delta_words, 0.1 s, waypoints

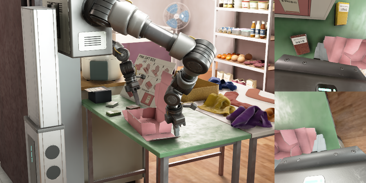R 176 646 1797, 11 94 34, 34 28 -90, 0. L 3 652 2319, 30 93 -20, 27 -28 -92, 0. Base. Camera 707, 0 24 97, 100 0 0

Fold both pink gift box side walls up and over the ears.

R left 1 down 29 tipaway 7 tipright 5 open 1 L left 1 down 28 away 1 tipnear 3 tipright 8 B500500500
